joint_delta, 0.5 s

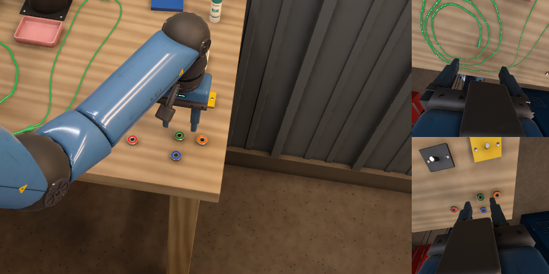R joints 29 22 73 0 -95 -29, 508 -449 56, 0 0 -100, 0 -100 0, 43. L joints -29 27 79 0 -106 29, 531 -32 136, 0 0 -100, 0 -100 0, 94. Torso joints 787. Camera -72 -514 866, 56 1 -83, 14 -99 8

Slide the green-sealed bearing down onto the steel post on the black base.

R501500479500521499500
